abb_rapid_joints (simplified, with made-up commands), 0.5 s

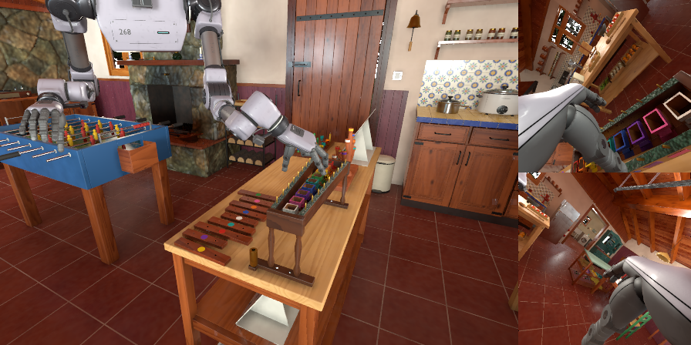R joints -43 6 139 0 -29 0, 330 -279 370, 50 -3 -87, 87 9 49, 96, tips 15 -12 123, 26 105 124, 5 106 125, -16 106 122, -40 102 103. L joints 24 -3 63 -48 -77 52, 558 365 278, -21 29 -94, -64 -76 -9, 96, tips 15 11 123, 26 -104 125, 5 -99 126, -11 -40 66, -27 -38 59. Torso joints 711. Base. Camera 1204 -38 574, -86 35 -38, 38 93 -1
T_ROB_R: MoveAbsJ [-42.8,5.5,138.9,0.0,-29.4,-0.2], v10, fine, tool0;
T_ROB_R: g_MoveTo 96.0;
T_ROB_R: Set_thumb [15.0,-12.1,123.1];
T_ROB_R: Set_index [25.9,105.4,124.4];
T_ROB_R: Set_middle [5.0,106.3,125.3];
T_ROB_R: Set_ring [-16.1,106.2,121.7];
T_ROB_R: Set_little [-39.7,102.0,103.2];
T_ROB_L: MoveAbsJ [24.5,-3.2,63.3,-48.2,-76.5,51.7], v10, fine, tool0;
T_ROB_L: g_MoveTo 96.0;
T_ROB_L: Set_thumb [14.8,11.5,123.1];
T_ROB_L: Set_index [25.7,-103.7,125.0];
T_ROB_L: Set_middle [5.0,-99.0,125.5];
T_ROB_L: Set_ring [-11.3,-39.9,65.6];
T_ROB_L: Set_little [-27.1,-37.7,59.5];
Set_torso [711.3];
Set_base [0.0,0.0,0.0];

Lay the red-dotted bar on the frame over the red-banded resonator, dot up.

T_ROB_R: MoveAbsJ [-42.8,5.6,138.9,-0.1,-29.3,0.0], v10, fine, tool0;
T_ROB_R: Set_thumb [15.0,-12.0,123.1];
T_ROB_R: Set_ring [-16.1,106.2,121.8];
T_ROB_L: MoveAbsJ [22.9,-3.8,65.9,-48.3,-75.9,49.5], v30, fine, tool0;
T_ROB_L: g_MoveTo 81.0;
T_ROB_L: Set_thumb [15.1,-0.5,124.0];
T_ROB_L: Set_index [25.5,-96.7,125.6];
T_ROB_L: Set_middle [5.0,-93.6,125.1];
T_ROB_L: Set_ring [-11.5,-40.4,65.4];
T_ROB_L: Set_little [-27.3,-37.5,59.0];
